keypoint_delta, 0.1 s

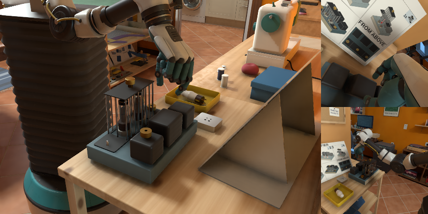R 28 282 645, -19 98 -1, 77 14 -62, 23, tips 15 20 124, 15 73 125, 6 43 74, -9 40 66, -22 39 60. Base. Camera 1239, 1 47 88, 100 -2 0

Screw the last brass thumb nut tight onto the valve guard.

R461511440527505526539502525t500499500i500500500m500500500r500500499l500500500 B500500500
